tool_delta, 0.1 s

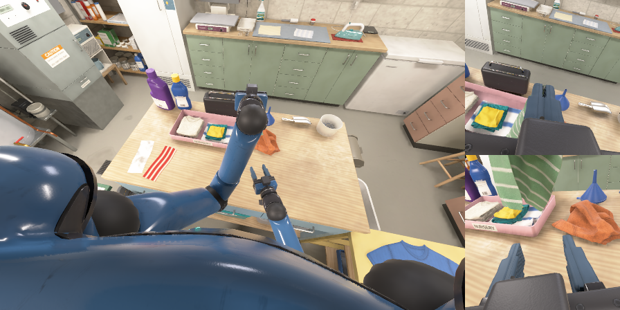R 123 678 341, -21 22 95, 98 0 21, 51. L 62 351 488, 7 32 95, 100 1 -7, 3. Base. Camera 851, 0 85 53, 100 0 0

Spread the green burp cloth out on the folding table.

L500500500500500500497 B500500500
